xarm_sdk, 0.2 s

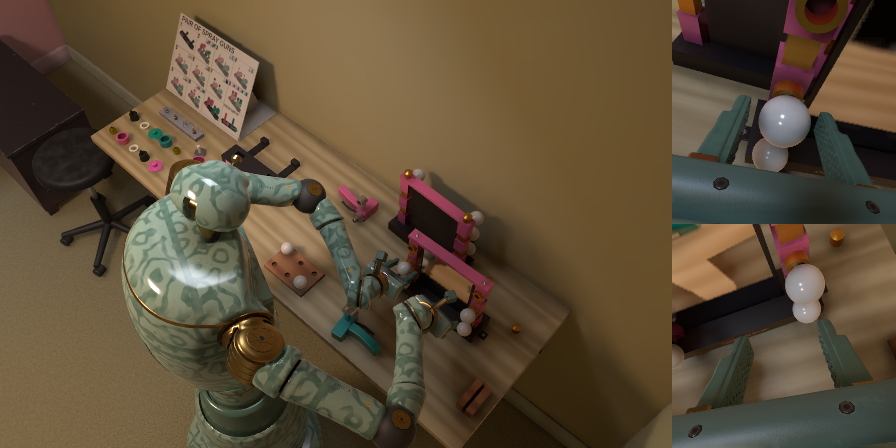R 547 -204 169, 62 17 -77, 27 -96 0, 56. L 530 -12 133, 81 34 -47, 39 -92 0, 56. Base. Camera 26 -815 1641, 21 55 -81, 92 -40 -3
right.set_servo_cartesian([547.0, -204.2, 169.4, 180.0, -39.7, 15.5])
right.set_gripper_position(432)
left.set_servo_cartesian([530.4, -12.1, 132.8, 179.4, -62.0, 23.2])
left.set_gripper_position(432)
base.move(0.0, 0.0, 0.0)

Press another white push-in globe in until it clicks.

right.set_servo_cartesian([547.1, -204.2, 169.3, 179.9, -39.7, 15.5])
left.set_servo_cartesian([530.6, -12.1, 133.0, 179.6, -62.1, 23.3])
base.move(0.1, 0.0, 0.0)
